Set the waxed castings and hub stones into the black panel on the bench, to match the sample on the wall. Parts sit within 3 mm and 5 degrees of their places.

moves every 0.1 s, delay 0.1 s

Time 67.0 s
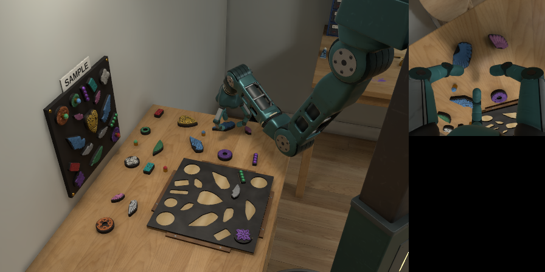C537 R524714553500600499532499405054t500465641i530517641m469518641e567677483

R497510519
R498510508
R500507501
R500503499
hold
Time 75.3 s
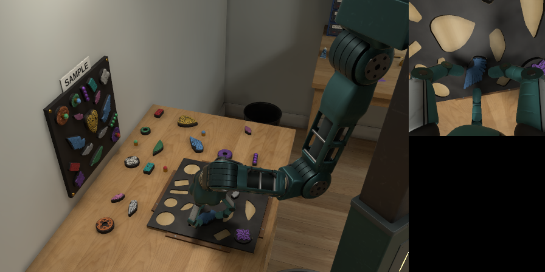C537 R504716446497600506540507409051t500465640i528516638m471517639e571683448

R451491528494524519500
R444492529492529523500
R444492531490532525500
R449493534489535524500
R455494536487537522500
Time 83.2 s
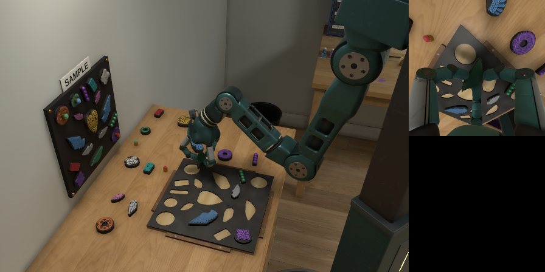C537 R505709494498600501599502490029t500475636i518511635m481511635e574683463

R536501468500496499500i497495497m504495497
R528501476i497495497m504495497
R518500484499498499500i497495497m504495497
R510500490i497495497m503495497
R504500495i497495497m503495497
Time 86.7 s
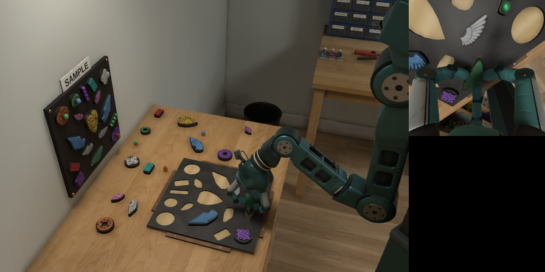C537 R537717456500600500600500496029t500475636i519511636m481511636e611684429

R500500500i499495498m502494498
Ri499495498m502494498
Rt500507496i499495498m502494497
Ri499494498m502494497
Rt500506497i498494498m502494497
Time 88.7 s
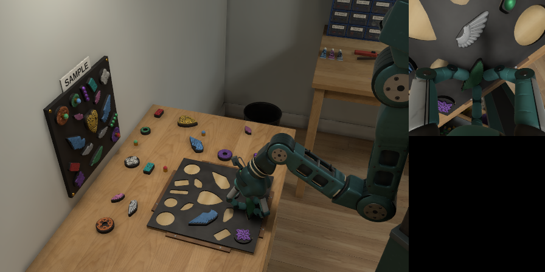C537 R538721456506600505600494498029t500475635i519511636m481511636e610684430

R500497500i498494497m503494497
R500493500i498494497m503494497
R500493500499502501500i498494497m502494497
R501497500498505503500i498494497m502494497
R502501500498504503500i498494497m502494497
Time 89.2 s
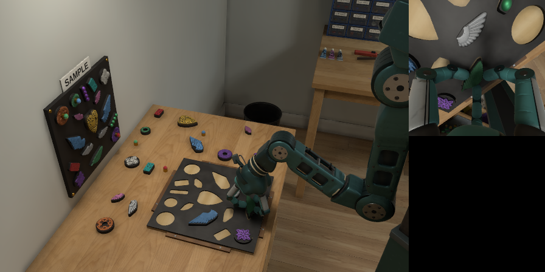C537 R538720456505600503600495496029t500475635i519511636m481511636e610684430

R501504500i498494497m502494497
R500505500i498494497m502494497
R500505500i498494497m502494497
R500504500i498494498m502494498
R500502500500501500500i498494498m502494498
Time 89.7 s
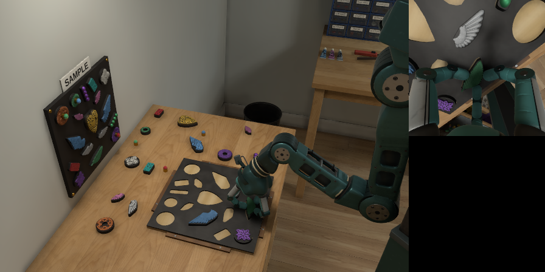C537 R538721456503600502600497494029t500475636i519511635m481511635e612684429

Ri498494498m502494498
Ri498494498m502494497
Ri498496498m502495498
R501501500t500502499i499498499m501498499
Rt500499500i501500500m499500500
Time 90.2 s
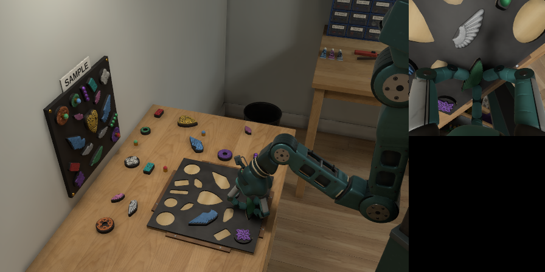C537 R538722456503600502600497493029t500475636i518511636m481511636e612684429

Ri501501500
R500499500t500498500i502501500m498501500
R500494500t500497500i503502500m497502500
R499487501t500495500i505503500m495503500
R495482509t500492504i509505504m491505504
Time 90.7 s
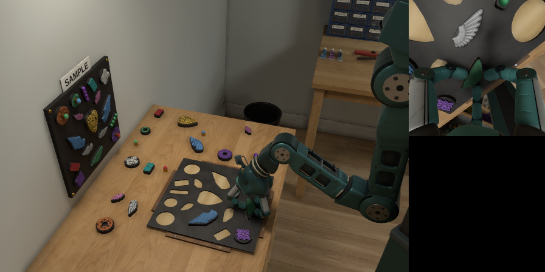C537 R539720456503600502600497493035t500472636i521512636m479512636e612684429

R489481519500501500500t500494504i508505504
R481486534500503500500t500497503
R474493546500504500500
R470498553500504501500
R470500554500504501500
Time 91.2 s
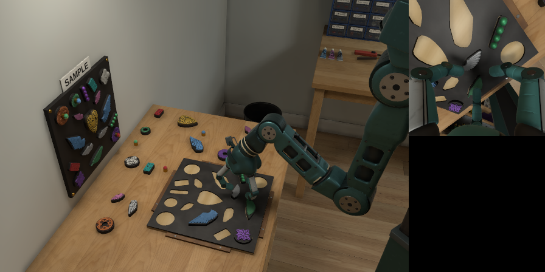C537 R530714471503600502599497489052t500465640i529517639m471517639e598684436

R471500554500504501500
R470499554500504502500
R470499554500504502500
R470500553500504502500
R470500554501504501500
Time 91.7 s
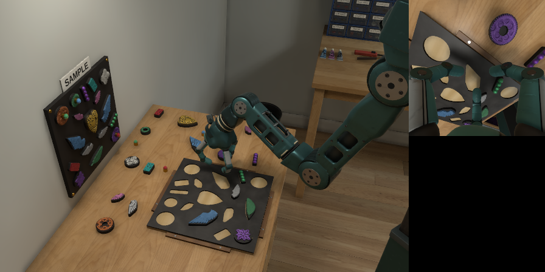C537 R514714499502600500598498482052t500465640i530517639m471517639e579679453

R470500553501504501500
R472500550501503501500
R475501545501503502500
R480504535501503502500
R485508526
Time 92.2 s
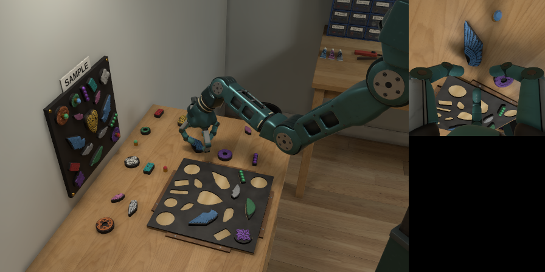C537 R500714524500600500597500476052t500465640i530517639m471517639e564665472

R491510514
R496509505
R499506500
hold
hold
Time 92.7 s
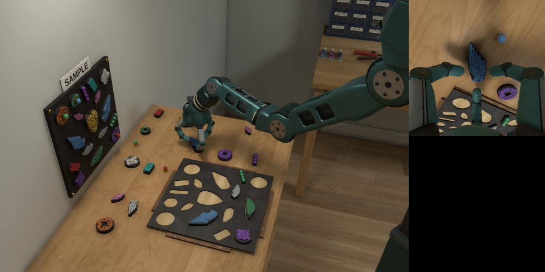C537 R497718529500600500597501475052t500465640i530517639m471517639e560659477

hold
hold
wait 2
R501508500500500501500
R501515499501500503500
R501515499
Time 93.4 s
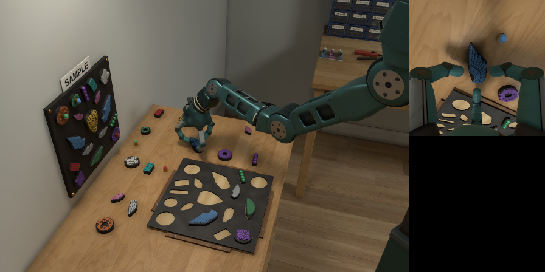C537 R497720529499600501597502475052t500465640i530517639m471517639e560660477

R500510500
R500505500
hold
hold
R500501500t500503497i498499497m502499497
R500502500t500506497i496498497m504498497
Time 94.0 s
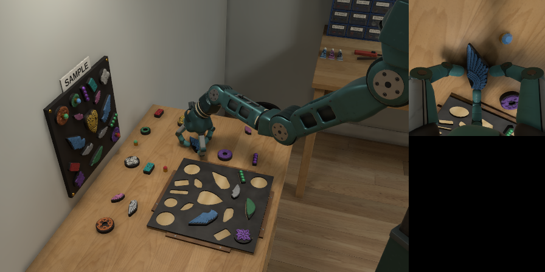C537 R497724529497600501597503475052t500465640i530517639m471517639e561661476

hold
Rt500502499i497498499m503498499
Rt500496502i499499499m501499499
Rt500499501i496498498m504498498
Rt500503499i493496496m507496496
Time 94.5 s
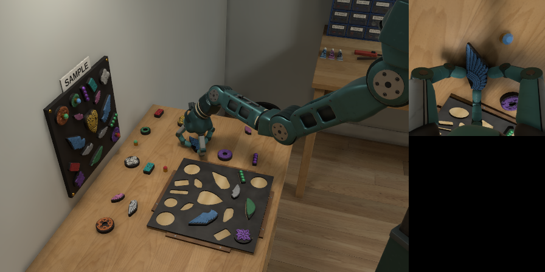C537 R497724529497600501597503475045t500469637i526515637m474515637e561661476

Rt500505498i492496496m508496496
Rt500505498m506497497
R500499500t500506496i492496497m506497498
R500492500
R501483498
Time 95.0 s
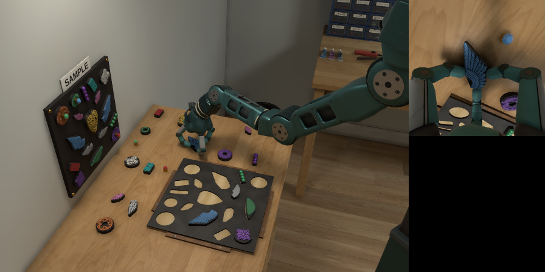C537 R497724529497600501597504475041t500468638i524514636m478513635e561661476

R504474491i492495496
R509472479
R517479461500499500500
R524490445499498500500
R527498437
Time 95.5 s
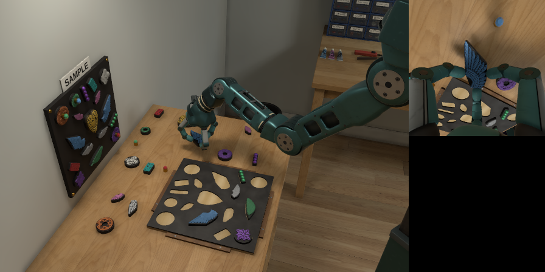C537 R500713521496600502597504476040t500468637i524514636m479512635e566668470

R527500436499499499500
R525501440499499499500i492494495m503498499
R523503447499498499500i492494495
R518507459i492494495
R513511471i492494495
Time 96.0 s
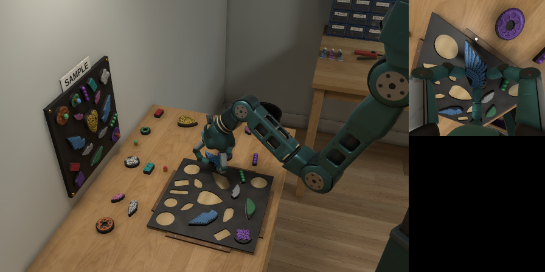C537 R514713491496600501597504478040t500468637i524514636m479512635e582681449

R506512485i492494494
R502511494i492493494
R500507499i492493495
Ri493493495
Ri493493495
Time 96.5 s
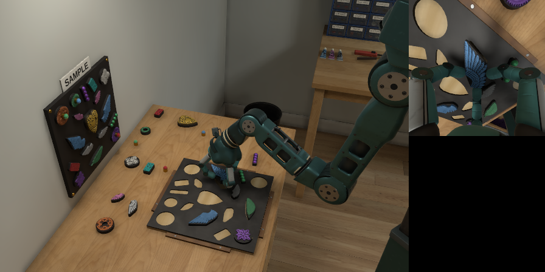C537 R517718483497600501598503479040t500468637i524514636m479512635e588683443

Ri493493495
Ri493493495
Ri493493495
Ri493493495
Ri492492495
Ri492492495
Ri492492495m503498499
R500500500501500500500i492492494
R502504498502501498500i492492494
R503507497502503497500i492492494m502498499
R503509497502503497500i492492494m502498499
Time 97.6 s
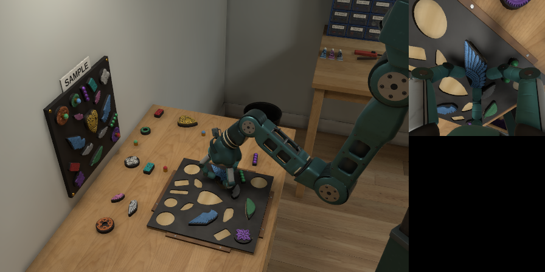C537 R518718483498600502598503478040t500468637i524514636m479512635e588683443

R501508498501501499500i493492494m502498499
R501507499t500506498i493492494m502498499
R500504500i493492495m502498499
R500502501i492492494
Ri493492494m502498499
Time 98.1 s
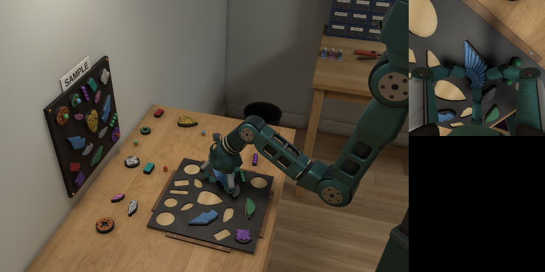C537 R518722482500600503597501476040t500468638i524514636m479512635e589683442

Ri493492494m502498499
Ri493492494m502498499
Rt500505498i494494496m501499499
R500500500t500502499i498498499m500499500
Rt500499501i501500500m499500500
Ri501501500m499501500
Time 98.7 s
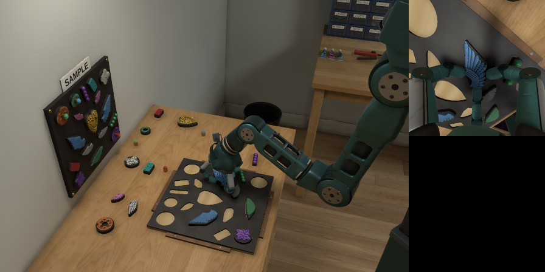C537 R518722482500600503597501476040t500468638i524514636m478512635e589683442

R500498500t500498503i502501500m498501500
R500492500t500497504i503502500m497501500
R500484502t500494507i506503506m494503503
R500479514500497500500t500497504i505503507m492504507
R501480528499493500500t500501499i504502505
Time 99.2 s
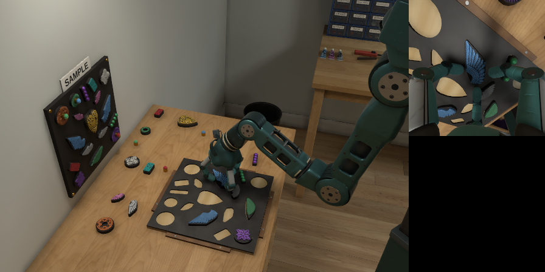C537 R518718483500600504597501476051t500462644i529517639m474515637e588683442

R503487547499488499500t500501498m496502504
R504495559498485499500
R504499562498485500500
R503501556498486500500
R502504544499489500500
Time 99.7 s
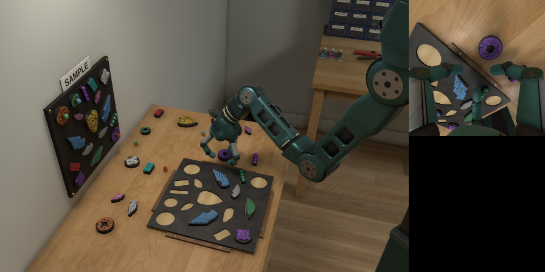C537 R520713508500600501600500499056t500463643i531518642m469518642e579678458

R502508531500492500500
R501510516
R501509506
hold
R500502500
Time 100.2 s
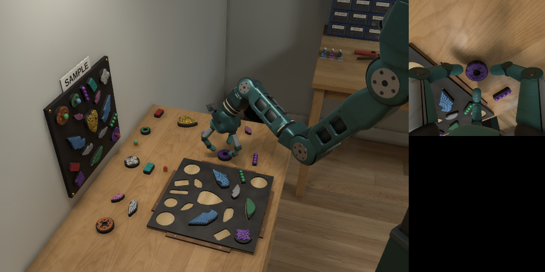C537 R520717519500600500600500508056t500463643i531518642m469518642e576672469

R500501500500499500500
hold
hold
hold
R500499499
hold
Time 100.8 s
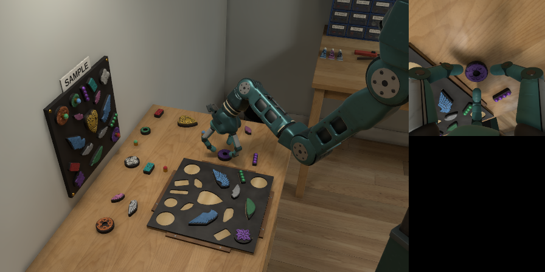C537 R520718519500600500600500509056t500463643i531518642m469518642e576673469

hold
hold
R500508499500500503500
R500515498500500506500
R501516498
R500511500500500502500
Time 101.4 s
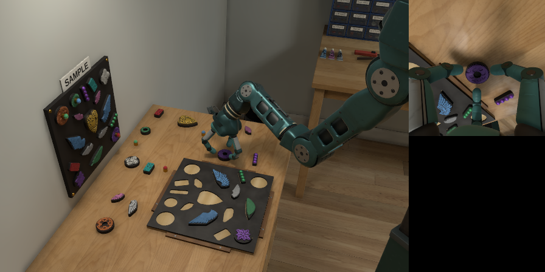C537 R520720519496600500600504509056t500463643i531518642m469518642e578674467

R500506500
hold
hold
hold
R500501500t500505495i496498495m504498495
R500503500t500506493m504498494
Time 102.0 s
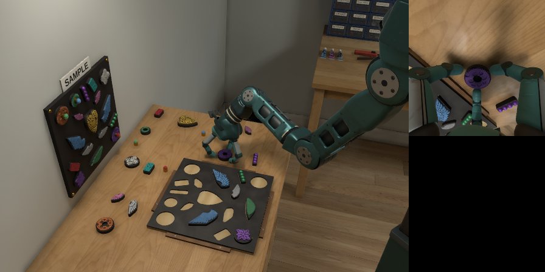C537 R520723519494600500599506509056t500463643i531518642m469518642e579674467

Rt500504495i496498496m504498496
Rt500501499i501500500m499500500
Rt500499504i497498500m503498500
Rt500502502i494497498m506496498
Rt500505500i492495497m508495497
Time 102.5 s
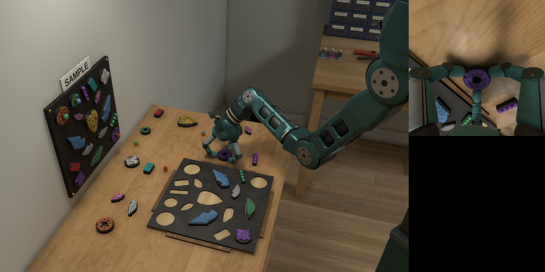C537 R520724519495600500599505509049t500467640i528516638m472516638e579674467

hold
Rt500506496i493496495m507496495
R500499500
R500493500
R500485499
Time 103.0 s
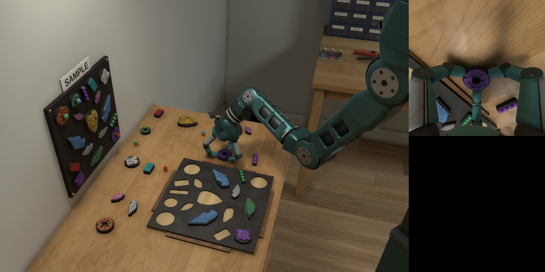C537 R520724519495600500599505509046t500468639i527515636m473515636e579674467

R503476495500499500500
R509472487500497500500
R520478473500495500500
R530489460500493500500
R535496452499491500500
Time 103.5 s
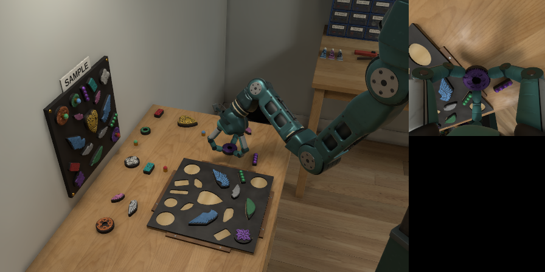C537 R525713511494600500599506514046t500468639i527515636m473515636e581676464

R536499451499491500500
R533502455499492499500
R529504460499493499500t500506497i494496497m506496497
R522508469499494499500
R516511478499496500500
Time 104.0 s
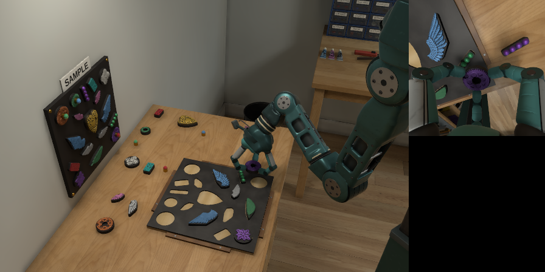C537 R542713489494600499596506528046t500468638i527515636m473515636e594683445

R508512489
R503510496499499499500
hold
Ri494495498m506496498
hold
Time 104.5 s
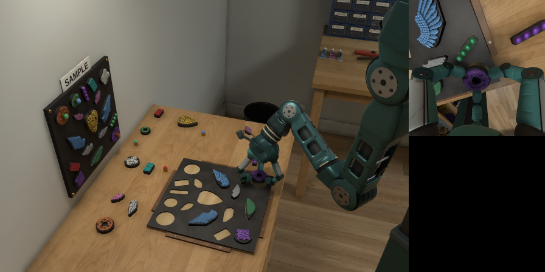C537 R545718485495600498595506530046t500468638i527515636m473515636e598684439

R500500500
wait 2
Ri494495497m506495497
hold
Ri494495497m506495497
Ri494495497m506495497
R500501500501500500500i494495497m506495497
R501504500501500499500i494495497m506495497
R502507500502501498500i494495497m506495497
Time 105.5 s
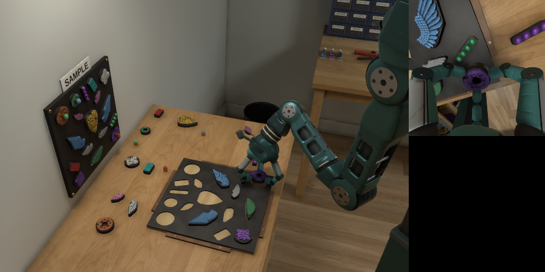C537 R545718485495600498595505530046t500468638i527515637m473516636e598684439

R501509499t500506497i494495497m506495497
R500508499i494495497m506495498
R500506500i494495497m506495498
R500505500i494495497m506495497
Ri494495497m506495497
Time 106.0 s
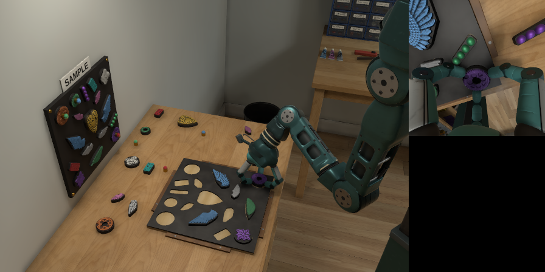C537 R546721485497600500595503530046t500468638i527515637m473516637e599684438

R500501500i494495497m506495497
Ri494495497m505495497
Ri494495497m505495497
Rt500505497i496496498m504496498
R500499500t500502500i498499500m502499500
R500498500t500499501i501500500m500500501
R500497500t500498502m499501500
